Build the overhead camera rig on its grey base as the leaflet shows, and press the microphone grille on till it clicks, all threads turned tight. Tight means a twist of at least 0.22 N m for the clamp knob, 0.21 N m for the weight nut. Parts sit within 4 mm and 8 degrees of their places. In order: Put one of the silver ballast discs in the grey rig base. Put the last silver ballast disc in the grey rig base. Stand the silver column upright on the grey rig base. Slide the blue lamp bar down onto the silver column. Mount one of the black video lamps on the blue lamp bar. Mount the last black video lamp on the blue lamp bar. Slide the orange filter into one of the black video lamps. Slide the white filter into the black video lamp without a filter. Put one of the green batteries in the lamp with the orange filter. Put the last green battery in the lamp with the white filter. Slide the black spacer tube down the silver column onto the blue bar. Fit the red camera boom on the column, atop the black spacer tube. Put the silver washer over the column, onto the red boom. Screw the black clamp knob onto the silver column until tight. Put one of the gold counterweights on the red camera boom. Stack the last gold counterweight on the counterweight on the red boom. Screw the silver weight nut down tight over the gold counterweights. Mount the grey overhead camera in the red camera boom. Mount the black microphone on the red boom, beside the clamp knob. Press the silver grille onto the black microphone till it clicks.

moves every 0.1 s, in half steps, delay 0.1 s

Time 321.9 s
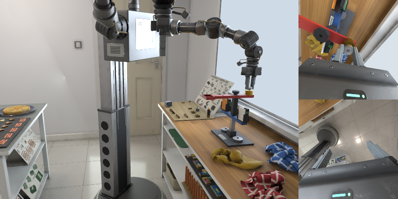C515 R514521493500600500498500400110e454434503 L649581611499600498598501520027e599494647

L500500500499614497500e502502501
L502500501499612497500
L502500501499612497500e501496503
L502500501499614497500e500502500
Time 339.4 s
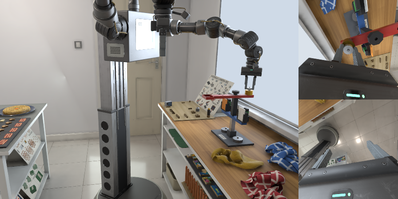C515 R514522493500600500498500400110e453434503 L649582611499600499407500538029e600493648

L502498501500502500511
hold
hold
hold
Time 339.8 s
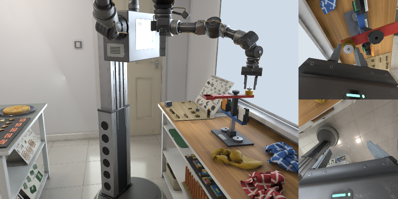C515 R514522493500600500498500400110e453434503 L649581611499600499408500538040e599493647

hold
hold
hold
L498476499
L500452500
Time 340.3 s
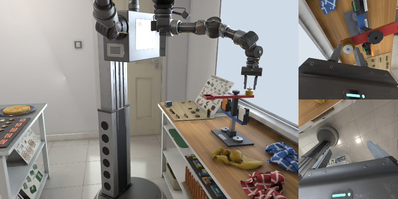C515 R514522493500600500498500400110e453434503 L649581611499600499408500539040e600492648

L500440500
L497450503
L499464502
L499480502500500500500
